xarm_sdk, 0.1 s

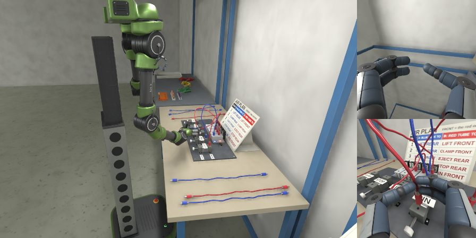R 472 13 129, 96 26 -9, 27 -96 5, 1, tips 0 -10 129, 12 7 130, -12 10 130. L 429 582 541, 96 -17 21, 22 3 -97, 24, tips 0 21 129, 12 -20 130, -12 -20 130. Base. Camera -149 -1193 804, 33 85 -40, 93 -36 0
right.set_servo_cartesian([472.1, 13.1, 129.1, 152.5, -84.0, 43.0])
right.set_gripper_position(8)
right.move_thumb(0.0, -9.9, 129.0)
right.move_index(11.5, 6.7, 130.4)
right.move_middle(-11.5, 10.1, 130.3)
left.set_servo_cartesian([428.5, 582.4, 541.3, -77.6, 3.6, -99.2])
left.set_gripper_position(161)
left.move_thumb(0.0, 21.2, 129.5)
left.move_index(11.5, -20.0, 130.3)
left.move_middle(-11.5, -19.5, 130.4)
base.move(0.0, 0.0, 0.0)

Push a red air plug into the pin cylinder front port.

right.set_servo_cartesian([472.2, 13.1, 129.1, 152.7, -84.0, 42.8])
right.set_gripper_position(0)
right.move_thumb(0.0, -4.8, 126.1)
right.move_index(11.5, 1.7, 128.4)
right.move_middle(-11.5, 6.1, 128.3)
left.set_servo_cartesian([428.8, 582.3, 541.3, -77.6, 3.6, -99.2])
left.set_gripper_position(160)
left.move_thumb(0.0, 21.2, 129.4)
left.move_index(11.5, -20.4, 130.2)
left.move_middle(-11.5, -19.7, 130.2)
base.move(0.0, -0.1, 0.0)
